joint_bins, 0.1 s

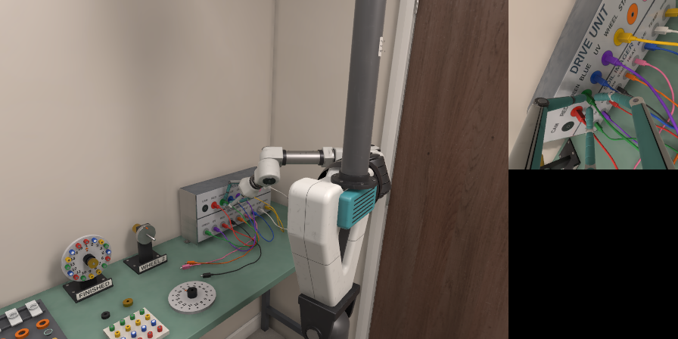R joints 69 72 -73 115 -139 57 58, 642 -332 161, 76 -6 -64, -64 5 -76, 22, tips 0 -22 199, 15 0 197, -15 0 197. Torso joints 400. Base. Camera -272 614 716, 61 -74 -29, -77 -64 2

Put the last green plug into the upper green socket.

128 128 128 128 128 128 128 37 128 128 128 126 129 129 130 129 129 128 128 128 128
